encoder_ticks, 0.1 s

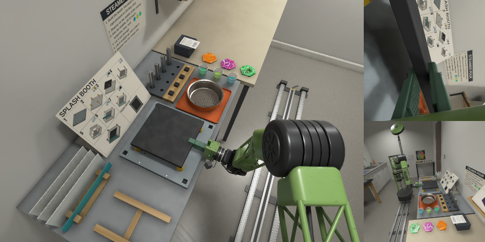R joints 8 75 94 114 85 -80, 996 93 89, 53 85 0, -1 0 100, 16. Torso joints 816. Base. Camera 574 188 938, 53 -8 -84, -12 -99 2
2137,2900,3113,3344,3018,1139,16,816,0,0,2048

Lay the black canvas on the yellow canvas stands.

2138,2905,3111,3345,3030,1141,0,816,0,0,2048
